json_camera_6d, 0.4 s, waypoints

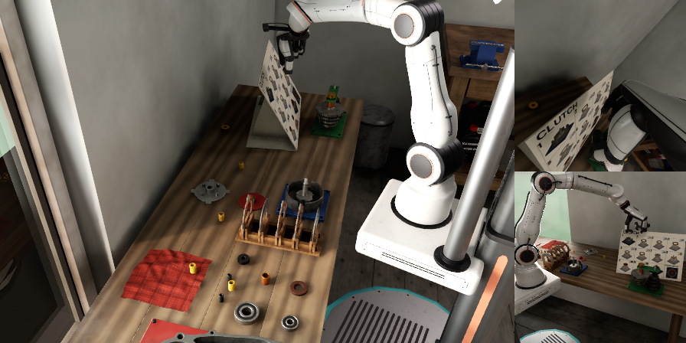R 98 -368 1740, -2 79 61, -13 -60 79, 26, tips 23 33 154, 23 99 156, 9 62 106, -14 57 94, -30 55 85. Base. Camera 1008, 1 -81 -59
{"arm": {"position": [0.098, -0.368, 1.740], "rotation": [-0.991, 0.066, -0.113, -0.130, -0.605, 0.786], "gripper": 0.026, "thumb": [0.023, 0.033, 0.154], "index": [0.023, 0.099, 0.156], "middle": [0.009, 0.062, 0.106], "ring": [-0.014, 0.057, 0.094], "little": [-0.030, 0.055, 0.085]}, "base": [0.000, 0.000, 0.000]}

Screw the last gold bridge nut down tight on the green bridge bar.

{"arm": {"position": [-0.003, -0.384, 1.721], "rotation": [-0.996, 0.040, -0.076, -0.085, -0.606, 0.791], "gripper": 0.026, "thumb": [0.023, 0.033, 0.154], "index": [0.024, 0.100, 0.157], "middle": [0.009, 0.062, 0.106], "ring": [-0.014, 0.057, 0.094], "little": [-0.030, 0.055, 0.084]}, "base": [0.000, 0.000, 0.000]}
